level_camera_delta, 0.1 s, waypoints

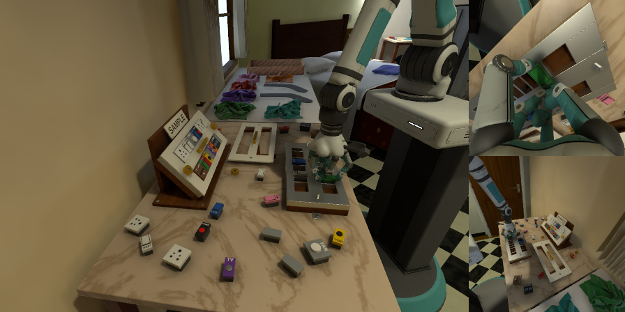R 258 452 623, -1 100 -1, -99 0 16, 35, tips 0 -44 147, -20 7 91, 9 13 147, -9 13 147, 14 4 117. Base. Camera 1294, -2 51 86, 100 5 0

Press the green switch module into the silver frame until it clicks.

R499500500501500500486t500512497i500499502m500498500r500498500l501501498
